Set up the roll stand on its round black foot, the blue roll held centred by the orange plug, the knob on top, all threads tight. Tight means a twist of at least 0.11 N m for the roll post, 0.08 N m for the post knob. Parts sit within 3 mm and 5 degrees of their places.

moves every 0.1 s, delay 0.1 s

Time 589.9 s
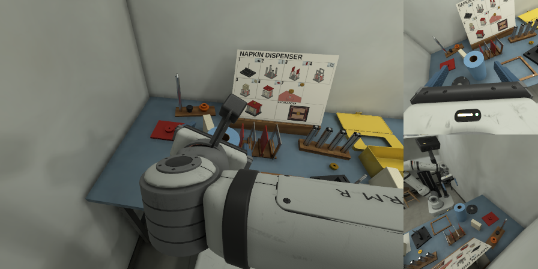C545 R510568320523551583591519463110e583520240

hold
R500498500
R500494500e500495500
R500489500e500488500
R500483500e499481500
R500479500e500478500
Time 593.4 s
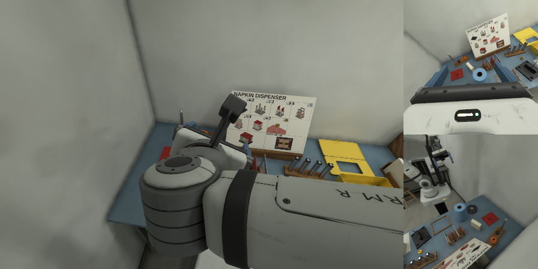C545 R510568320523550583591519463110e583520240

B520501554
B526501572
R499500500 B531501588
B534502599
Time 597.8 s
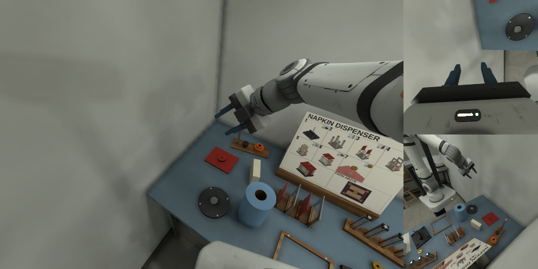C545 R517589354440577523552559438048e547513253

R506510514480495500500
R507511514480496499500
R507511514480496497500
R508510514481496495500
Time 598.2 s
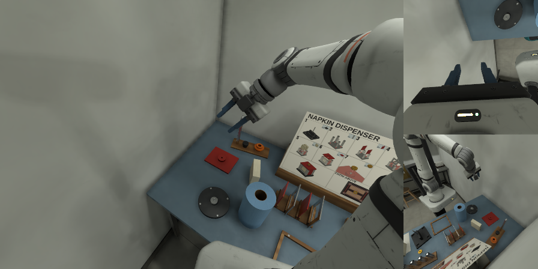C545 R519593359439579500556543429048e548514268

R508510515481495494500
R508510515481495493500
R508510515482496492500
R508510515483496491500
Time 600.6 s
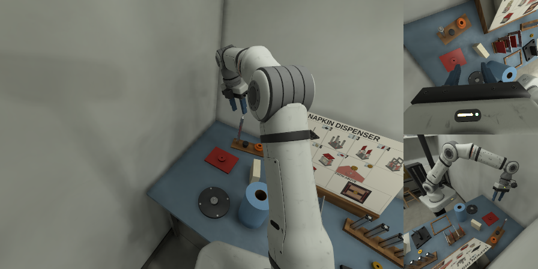C545 R543620409530595489558473423048e537543325

R510521542511500517500
R509526541506500518500
R508532535501500516500
R505536523499500512500
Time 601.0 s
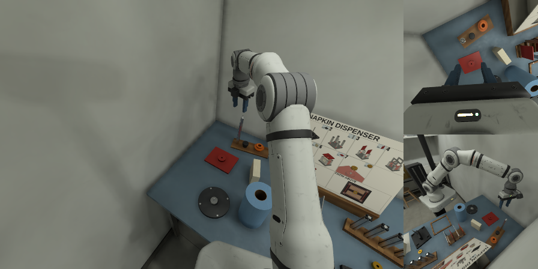C545 R547629425509600502561496421048e543550331

R502536511499500507500
R500527503500500503500
R499515500500500501500
R500506500
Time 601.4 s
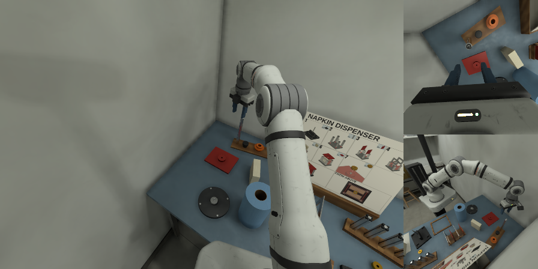C545 R548642429500600500561500421048e547561339

hold
hold
hold
R504507503
R509516507
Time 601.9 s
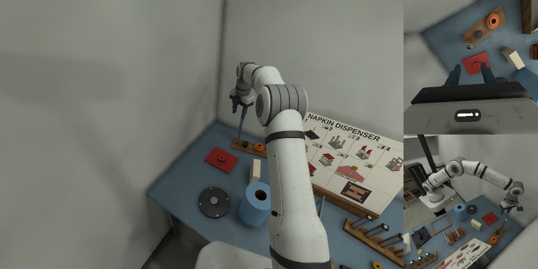C545 R548643429500600500561500421048e547561339

R515528512
R518533515
R516534512
R510529508500500500500
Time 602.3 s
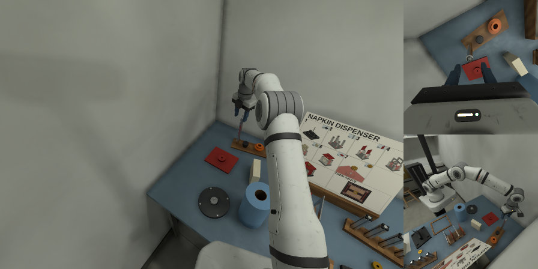C545 R554654434500600500561500421048e551572345

R505521504
R502514502
R501508500
hold
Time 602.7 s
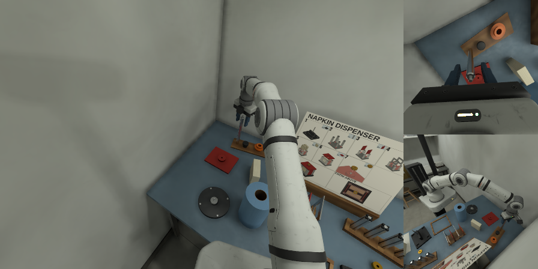C545 R556662436500600500561500420048e551577346

hold
R500499500500500500461
hold
hold
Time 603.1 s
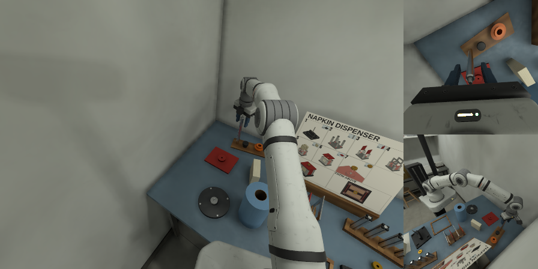C545 R556663436500600500561500420048e551577346

hold
hold
hold
hold
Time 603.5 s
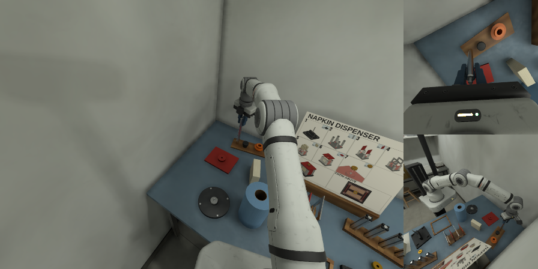C545 R556663436500600500561500420018e551577346

hold
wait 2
R500494500
R500489500
R500483500
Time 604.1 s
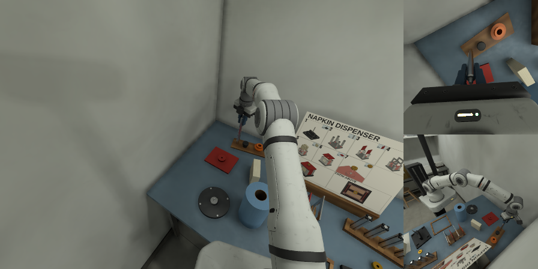C545 R556662436500600500561500420017e551576346

R499479499
R500471499
R500463499
R500459500
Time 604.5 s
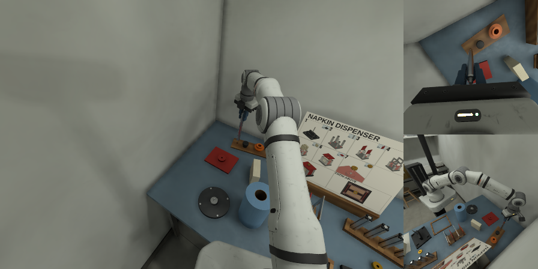C545 R556652435500600500561500420017e551573345

R500461500
R500469500
R500478499
R500489499
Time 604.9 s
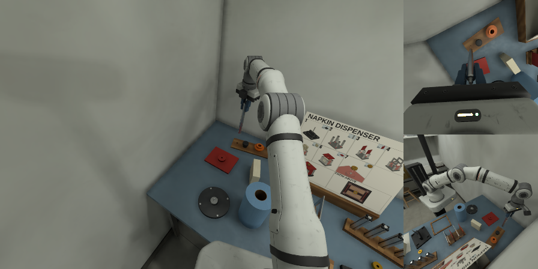C545 R556638436500600500561500421017e551569343

hold
hold
hold
hold
R498493496
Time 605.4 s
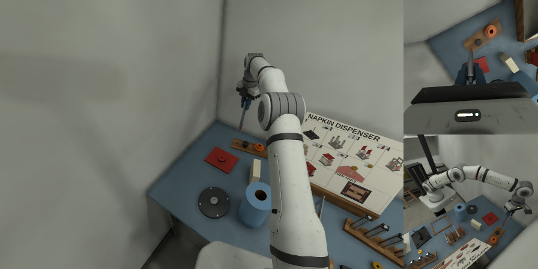C545 R556637436500600500561500421017e551569343

R496487491
R490487479
R485494466
R480498454
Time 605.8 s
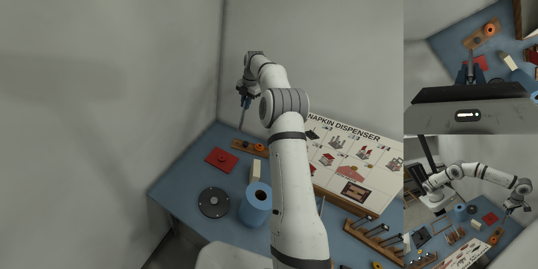C545 R553633430500600500561500420017e549557336

R478499447
R476499444
R476500444
R476500445
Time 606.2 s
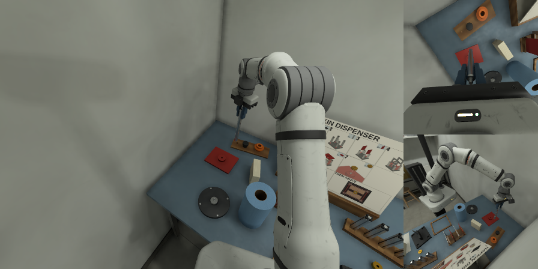C545 R544633409500600500561500420017e545538320

R476500445
R476500445499499501500
R476501445
R477501446
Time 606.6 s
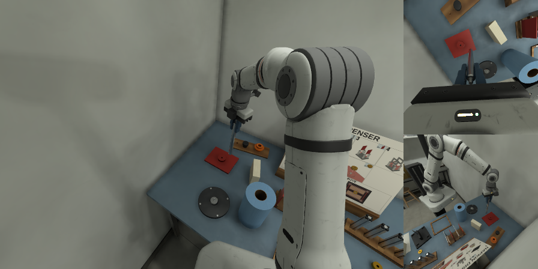C545 R535633387500600500561500421017e542527304

R476500446
R476500445
R476500445
R477500447
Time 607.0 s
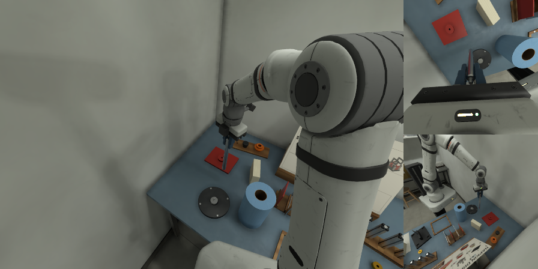C545 R526634368500600500561500421017e540521293

R478500451
R482501460
R488502471
R493502485
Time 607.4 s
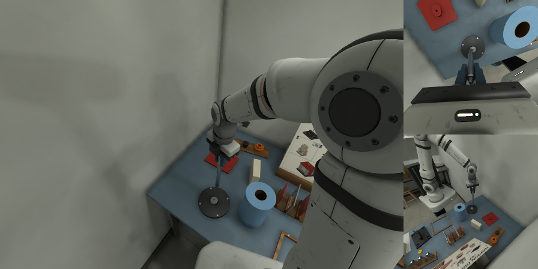C545 R517634347500600500561500421017e539516278

R497503495
hold
hold
hold
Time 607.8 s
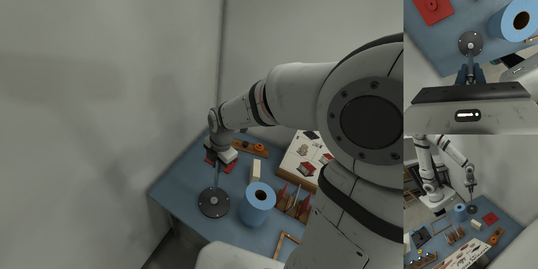C545 R516635344500600499561500421017e539516277

hold
R500508500
R500518500
R500530500501499500500
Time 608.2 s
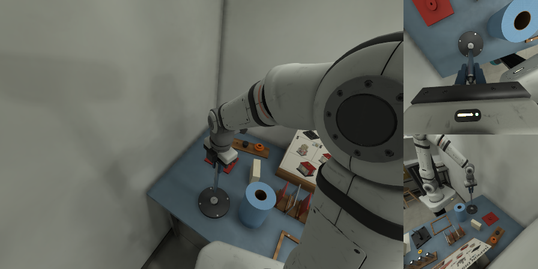C545 R516637344500600499561500421017e538516278

R500536500
R500536499
R500529500
R500518500
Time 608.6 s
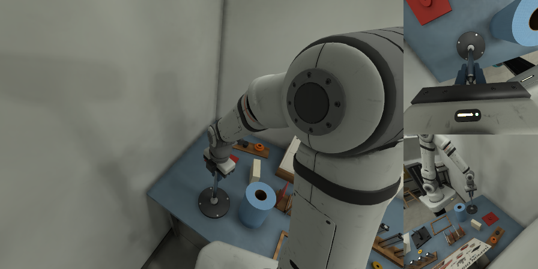C545 R516652344500600500562500421017e535520289

R500508500
R500502500
hold
hold
hold
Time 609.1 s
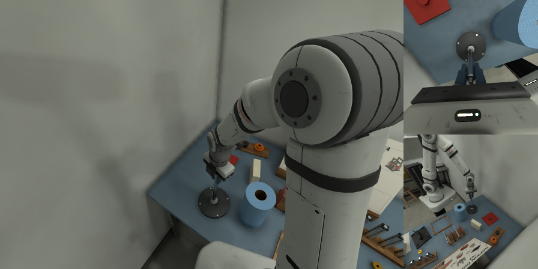C545 R516655344500600500562500421017e534521291

R500500499
R500502500
R500503500
R500503500
R500504500
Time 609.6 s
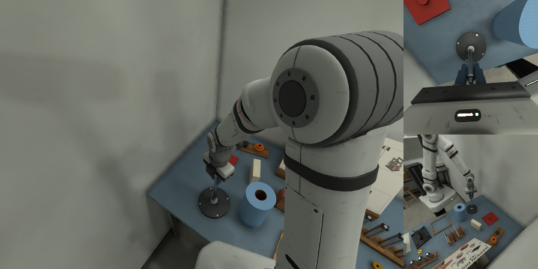C545 R516655344500600500562501421017e534521292

R500499500
hold
hold
hold
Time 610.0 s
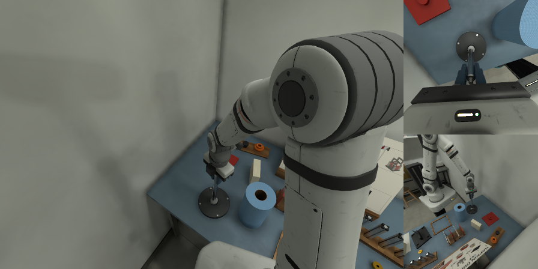C545 R516656344500600500562501421017e534521292

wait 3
R501500499
R501501499
R500503499
R500504499
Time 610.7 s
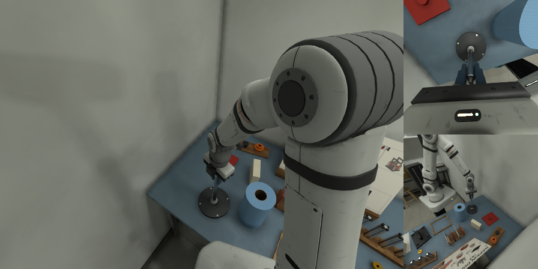C545 R516656344500600500562501421017e534522292

R500505500
R500505500
R500505500
R500499500
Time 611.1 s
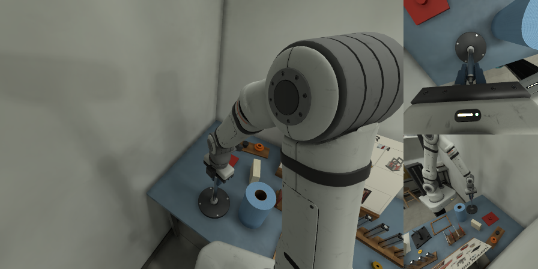C545 R516658344500600500562500421017e533522294

R500499499
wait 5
R500501499
R500502499500504500500
R500502499500523500500
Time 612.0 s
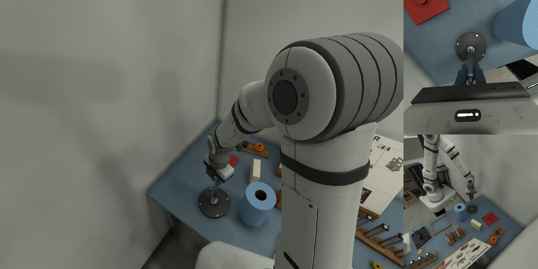C545 R516658344500600500562500421017e533522294

R500502499500545500500
R500502499500557500500
R500502499500560500500
R500502499500560500500
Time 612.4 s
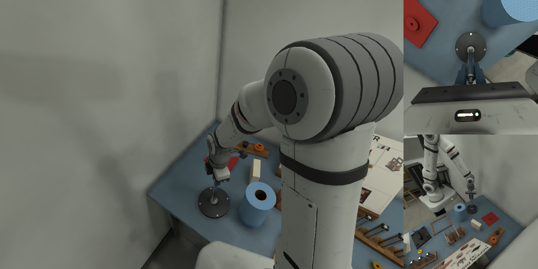C545 R516658344500600500506500400017e533522294

R500502499500560500500
R500502500500560500500
R500502500500560500500
R500502500500560500500
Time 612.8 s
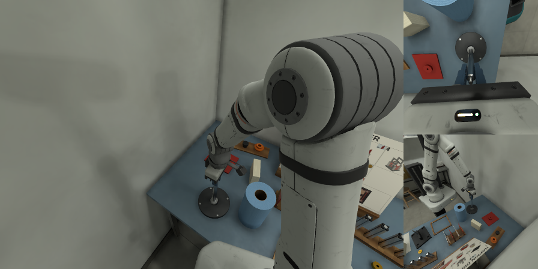C545 R516658344500600500438500421017e533522294

R500502500500560500500
R500502500500560500500
R500502500500561500500
R501502500500561500500
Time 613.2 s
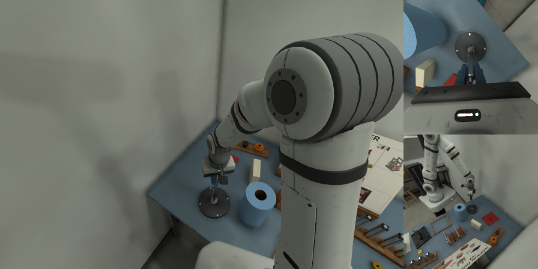C545 R516658344500600499400500492017e533522294

R501502500500560500500
R501502500500560500500
R501502500500560500500
R501502500500560500500
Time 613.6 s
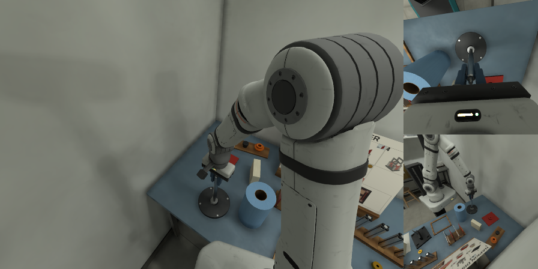C545 R516658344500600499434500576017e533522294

R501502500500560500500
R502502500500560500500
R502502500500560500500
R502502499500561500500
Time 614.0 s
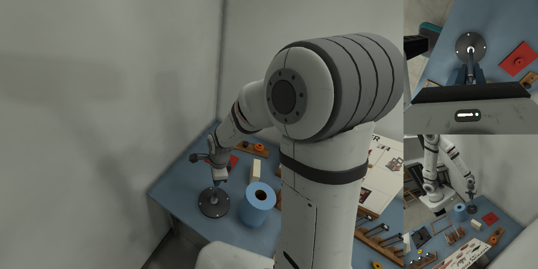C545 R516658344499600500511501599017e533522294

R502502499500559500500
R502502499500548500500
R501502499500535500500
R501502499500523500500
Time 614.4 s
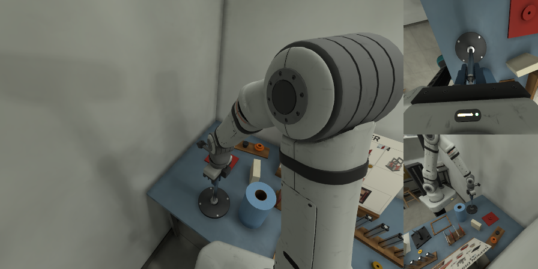C545 R516658344499600500574501567017e533522294

R501502499500514500500
R501502499500507500500
hold
hold
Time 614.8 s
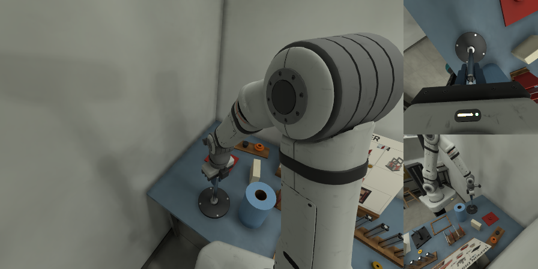C545 R516658344499600500585500553017e533522294

R501500499
R501499498
R501498498
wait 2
R501500499500500500510
R500501500
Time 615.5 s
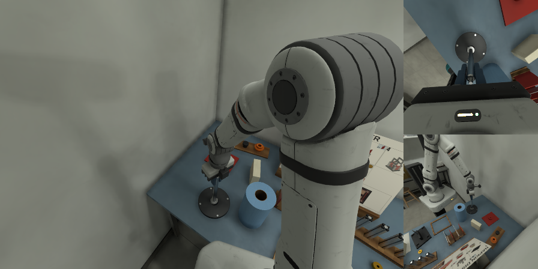C545 R516658344499600500585500553017e533522294

hold
hold
hold
hold
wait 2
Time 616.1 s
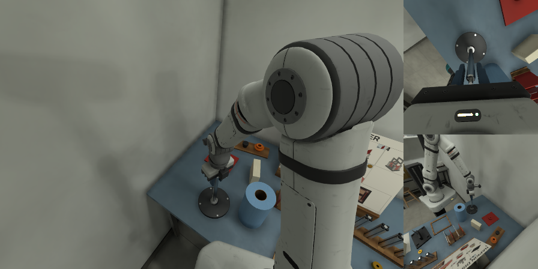C545 R515658344499600500585500553027e533523294

R500500500500478500500
R500500500500456500500
R500500500500444500500
R500499500500443500500
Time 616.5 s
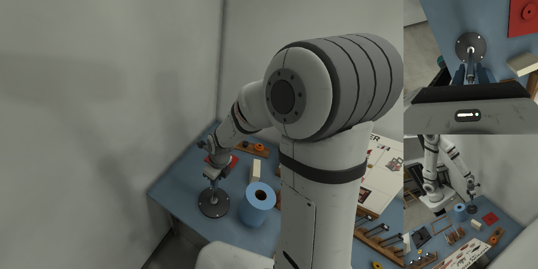C545 R515658344499600500559500581027e533523294

R500499499500442500500
R500500499500442500500
R500500500500443499500
R500500500500443499500
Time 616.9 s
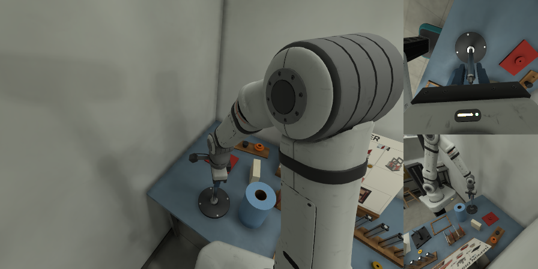C545 R515658344499600500483500599027e533523294

R500500500500443500500
R500500500500443500500
R501500500500443500500
R500500500500442500500
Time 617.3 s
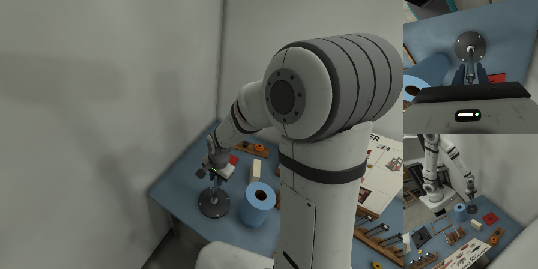C545 R515658344500600500418500557027e533523294

R500500500500443500500
R500500500500443500500
R500500500500443499500
R500500500500442499500
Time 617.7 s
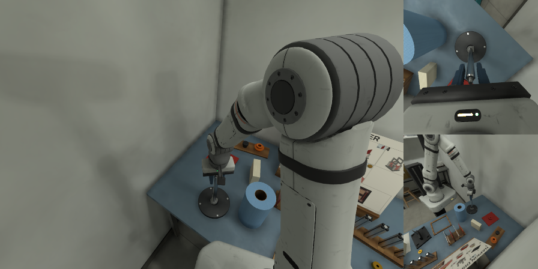C545 R516658344500600500402500481027e533523294

R500499500500442499500
R500499500500443500500
R500500500500443500500
R500500500500443500500
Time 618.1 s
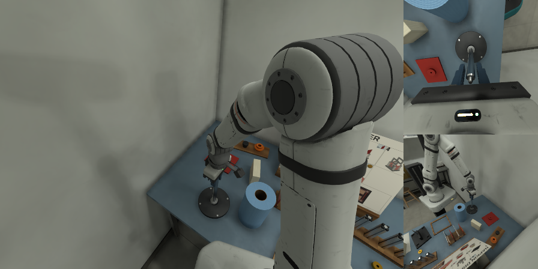C545 R515658344500600500445500416027e533522294

R500500500500443499500
R500500500500443499500
R500500500500442499500
R500500500500442500500
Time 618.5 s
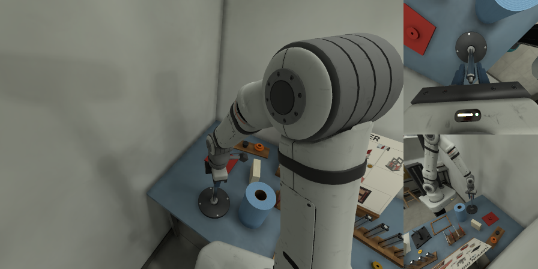C545 R515658344501600500532500405027e532523294

R500499500500443500500
R501500500500447500500
R500500500500465500500
R500500500500485500500
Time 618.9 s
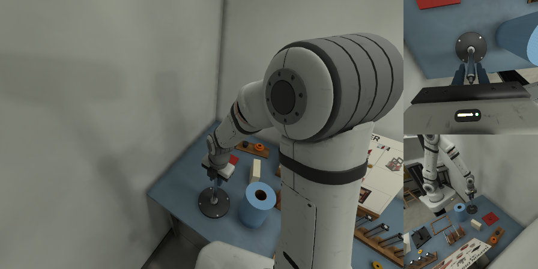C545 R516658344500600501583500444027e533522294

hold
R500500499500500500485
hold
R500500500
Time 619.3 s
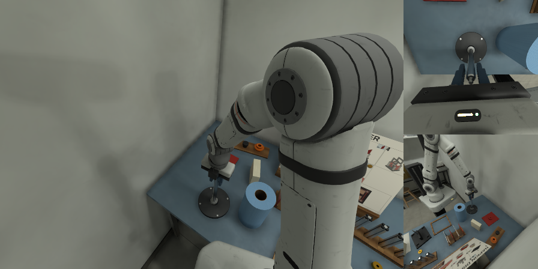C545 R515658344500600501586500449019e533522294

hold
R500499501500504500500
R500499500500523500494
R500499500500544500500
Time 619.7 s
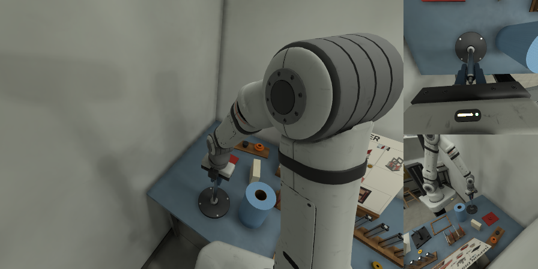C545 R516658344500600500580500440018e533523294

R500499500500557500500
R500500500500559500500
R500500500500559500500
R500500500500559500500
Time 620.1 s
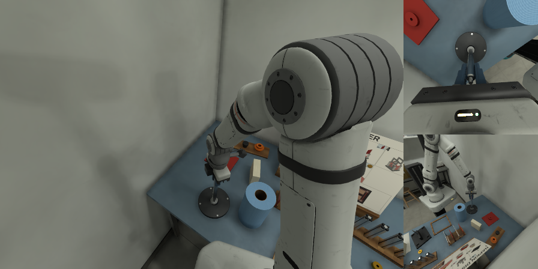C545 R516659344501600500523500403017e533523294

R500500500501559500500
R500500500501559500500
R500500500501559500500
R500500500501559501500
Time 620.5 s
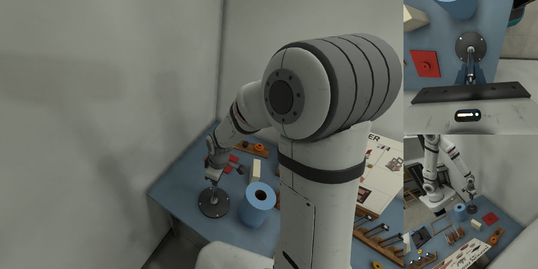C545 R516659344501600500444500417017e532523294

R500500500501559500500
R500500500501559500500
R500500500500559500500
R500500500501559500500
